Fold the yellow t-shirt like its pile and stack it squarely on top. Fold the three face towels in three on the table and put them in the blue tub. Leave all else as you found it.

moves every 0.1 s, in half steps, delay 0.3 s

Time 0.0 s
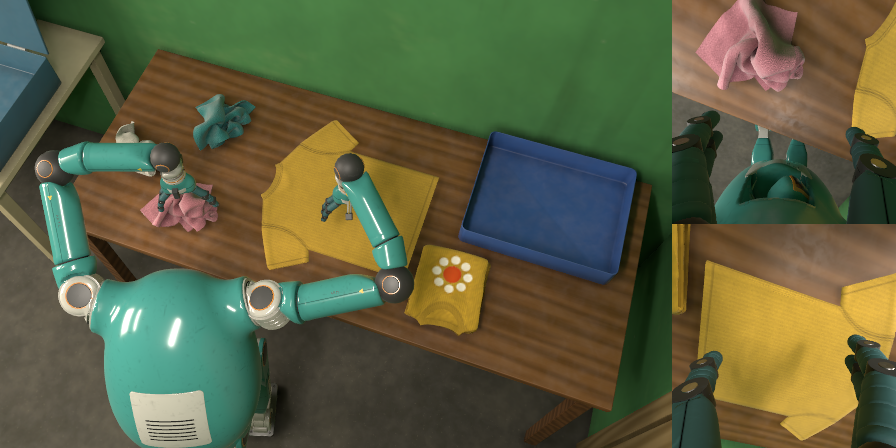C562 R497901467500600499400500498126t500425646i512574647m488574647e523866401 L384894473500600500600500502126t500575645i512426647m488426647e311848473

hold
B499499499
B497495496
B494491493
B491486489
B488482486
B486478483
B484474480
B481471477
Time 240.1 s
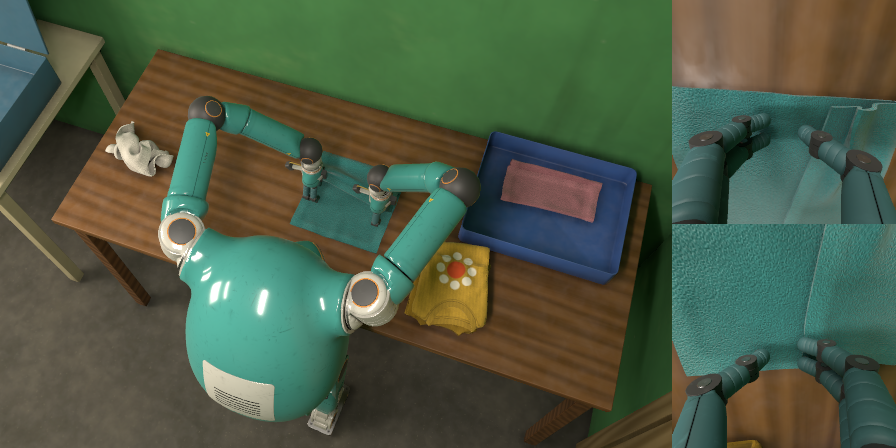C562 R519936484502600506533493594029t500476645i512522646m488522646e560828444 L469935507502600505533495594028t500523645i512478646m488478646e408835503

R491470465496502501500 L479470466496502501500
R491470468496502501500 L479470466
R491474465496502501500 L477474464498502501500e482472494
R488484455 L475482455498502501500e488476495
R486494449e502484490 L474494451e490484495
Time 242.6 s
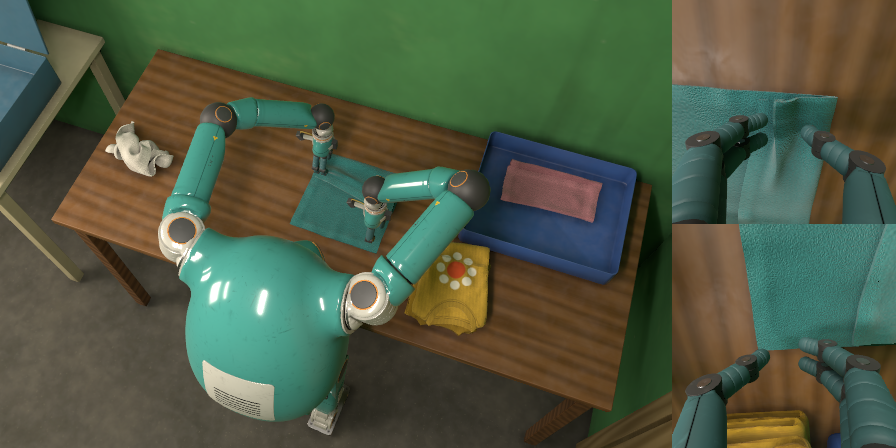C562 R514927466500600500536500593029t500476645i512523646m488523647e563820438 L476930529500600500534500594034t500526645i512475646m488475647e414841503

L500520500
hold
hold
L499506498t500502501i500497501m500497501
L497506497t500505501i500493501m500494501
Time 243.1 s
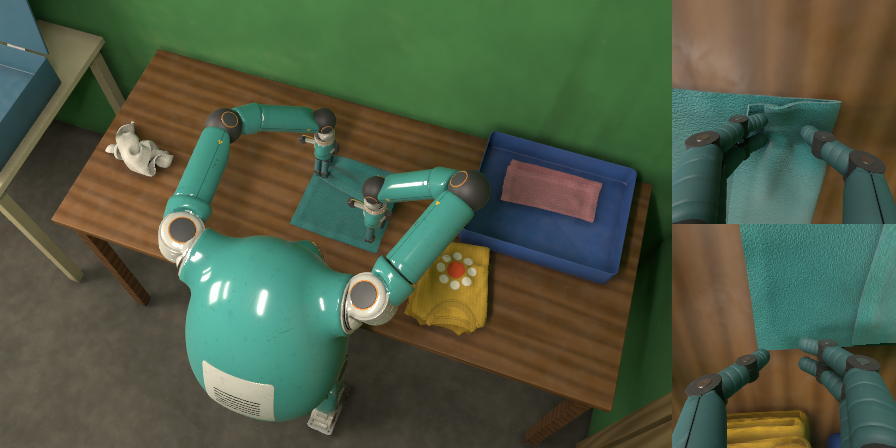C562 R514927466500600500536500593029t500476645i512523646m488523647e563820438 L477936530500600500534500594034t500526645i512475646m488475646e416846502

L498506494t500506501i500492501m500492501
L496506493t500506500i500492501
L495506491t500508500i500489501m500489500e498492501
L495506491
L495506491t500511500i500486500m500485500
L496504493i500487500
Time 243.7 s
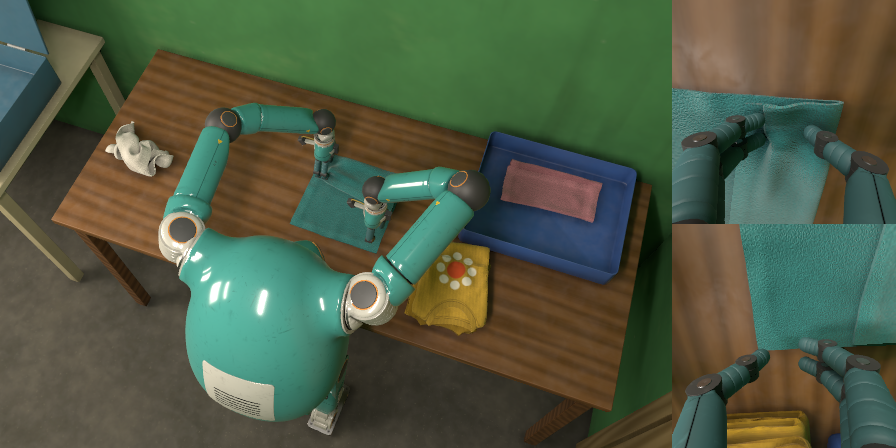C562 R514927466500600500536500593029t500476645i512523646m488523647e563820438 L476937529500600500534500594041t500530645i512472646m488473646e416846502

L496504493t500511500i500485500m500486500
L496504493t500511500i500486500m500487500
L496504493t500511500i500487500m500488500
L496504493t500511500i500488500m500488500
L498504494t500509499i500499500
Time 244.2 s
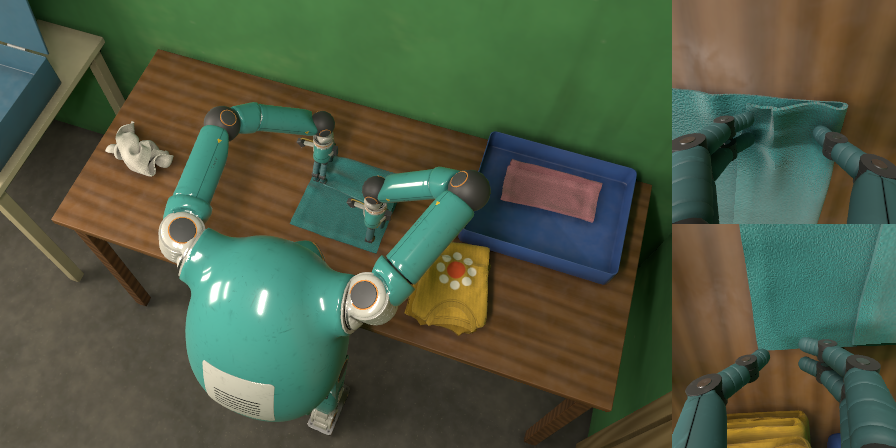C562 R514927466500600500536500593029t500476645i512523646m488523647e563820438 L476937527500600500534500594064t500541645i512460646m488460646e416844502

L498504494t500505500i500499500m500493500
L496504493t500500501i500504500m500501500
Lt500496501m500504501
L496504495t500490500i500506501m500507501
L497504497t500485499i500509500m500510500
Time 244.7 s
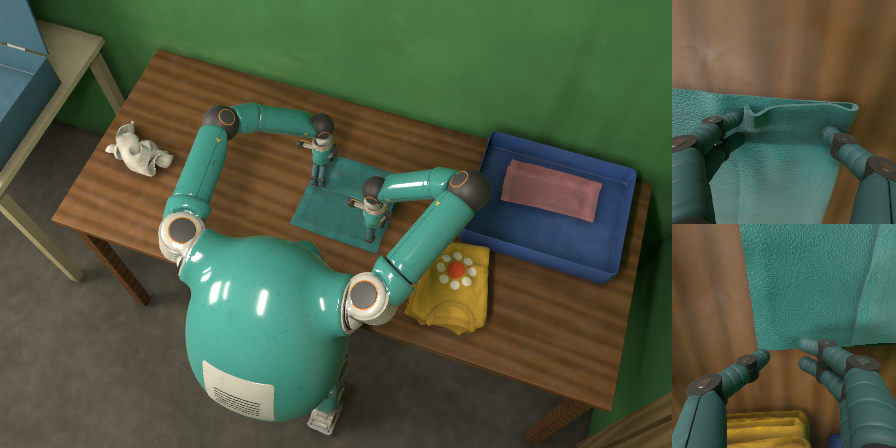C562 R514927466500600500536500593029t500476645i512523646m488523647e563820438 L475937526500600500534500594082t500549645i512449646m488451646e415843503

Lt500486499i500509500m500511500
Lt500489499i500509500m500511500
Li500507500m500509500
Lt500495500i500506500m500508500
hold
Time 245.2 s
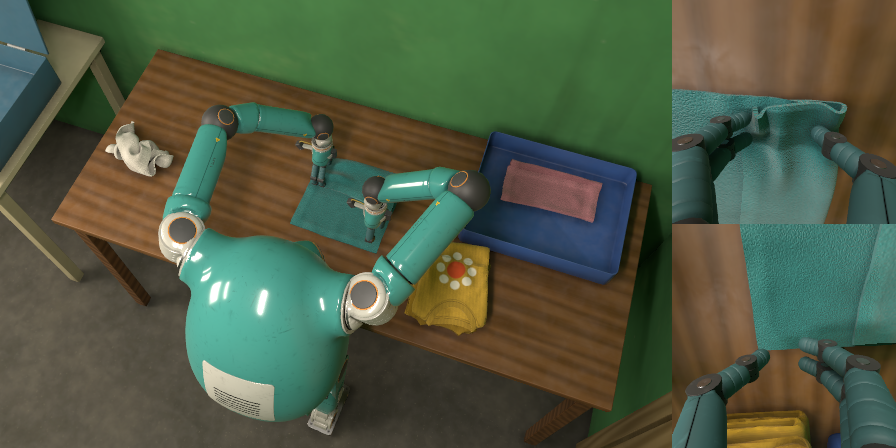C562 R514927466500600500536500593029t500476645i512523646m488523647e563820438 L475937525500600500534500594060t500536645i512459646m488460646e414843503

hold
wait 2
L500504503t500501500m500502500
Lt500503501i500499500m500500501
L501504504t500513501i500492500m500491500
L501504507t500507501i500498500m500497500
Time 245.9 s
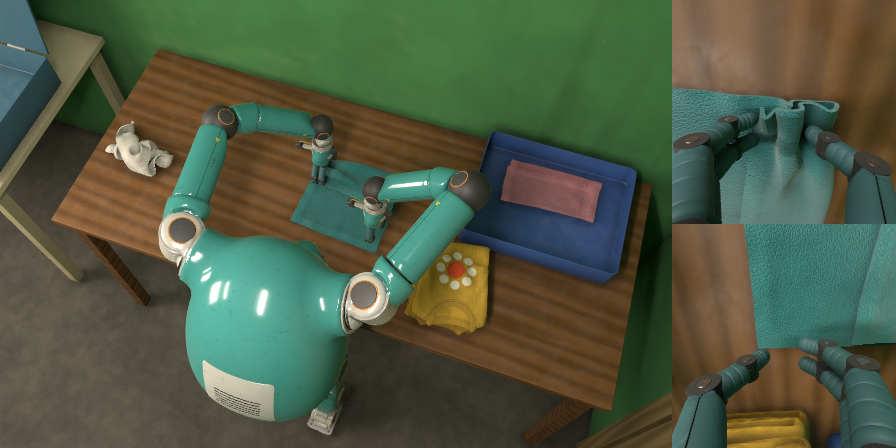C562 R514927466500600500536500593029t500476645i512523646m488523647e563820438 L475937525500600500534500594048t500531645i512465647m488467646e414843503

L501504507t500515500i500491500m500488500
L501504504t500508500i500498500m500494500
L501504504t500517499i500490500m500485500
L500502503t500516499i500492500m500485500
L501486502t500515499m500484500
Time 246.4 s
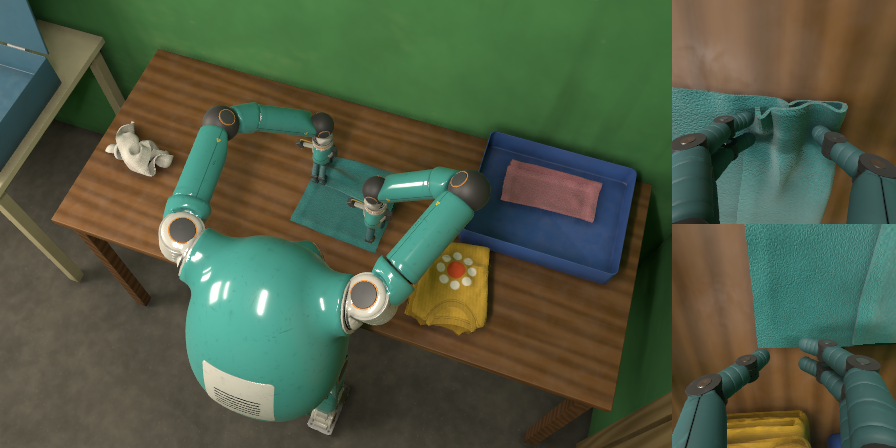C562 R514927466500600500536500593029t500476645i512523646m488523647e563820438 L475937527500600500534500594067t500543645i512458647m488459646e415844503

L500470500
L500460500m500496500
L496462495t500490501i500504500m500504500
L486474468t500480501i500512500m500512500
L474488438t500483501m500512500
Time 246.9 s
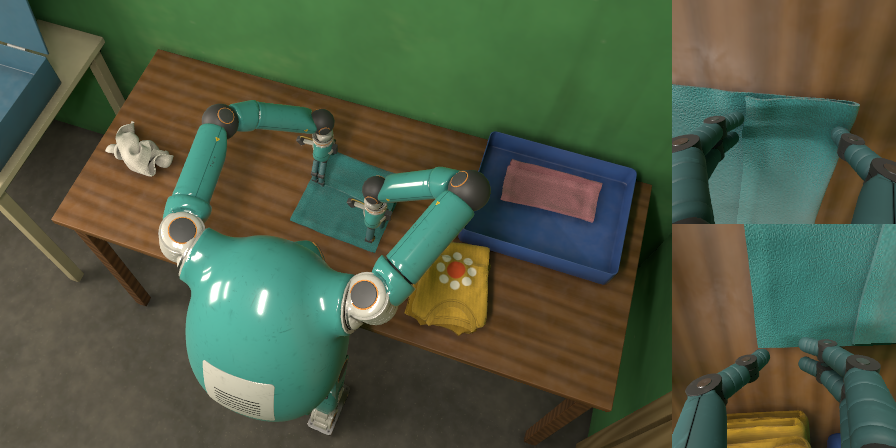C562 R514927466500600500536500593029t500476645i512523646m488523647e563820438 L476932527500600500534500594096t500560644i512450647m488443646e414841503

L466494424t500491500i500512500m500512500
L465494422i500512500m500512500
L465494422500502500500t500499500i500510500m500512500
L465494422t500496500i500505500m500512500e478468495
L466494424t500489500i500504500m500510500e482470494
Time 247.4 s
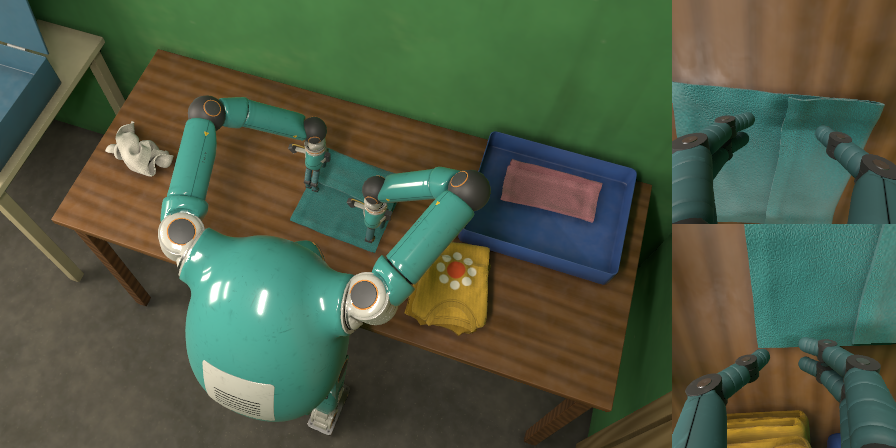C562 R514927466500600500536500593029t500476645i512523646m488523647e563820438 L470928514500600500534500594065t500542645i512463647m488456646e408834503

L468496425t500488500i500505500m500507500e486478496
L472504440497502500500t500488500i500505500m500505500e490490498
L481510456t500495500i500505500m500505500
L486510465500502500500t500495500m500505500
L486512465m500501500
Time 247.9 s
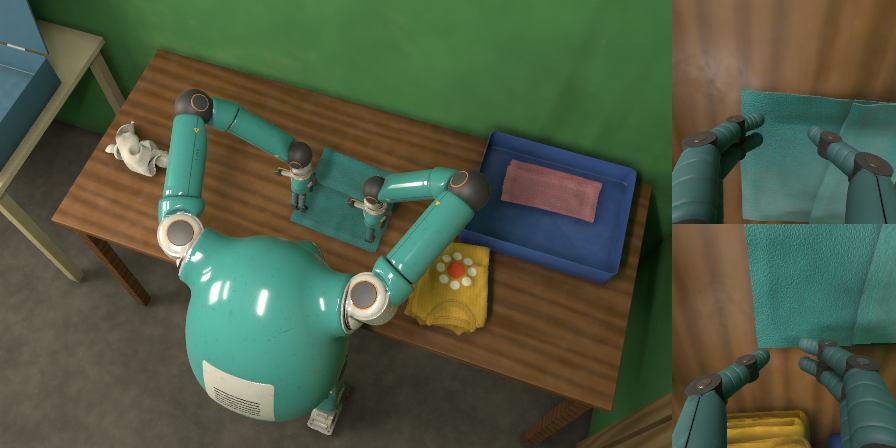C562 R514927466500600500536500593029t500476645i512523646m488523647e563820438 L461926493500600501535499594043t500532646i512473647m488471647e402826502

L490508479498502501500t500490497i500507498m500506498
L496502493t500497499i500503499m500502499
Lt500492498i500507498m500507499
Lt500503501i500497501m500499501
hold
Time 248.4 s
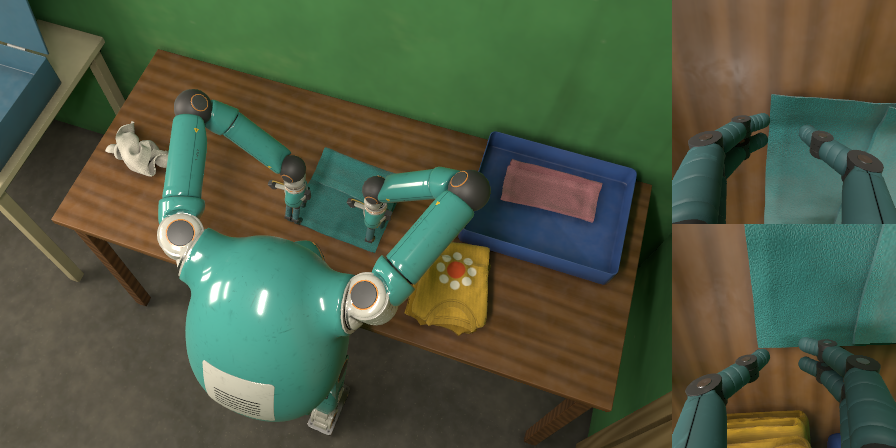C562 R514927466500600500536500593029t500476645i512523646m488523647e563820438 L458929486500600500536500593027t500522644i512479646m488477646e401826502

Lt500504502
Lt500502501
hold
L502502499
hold
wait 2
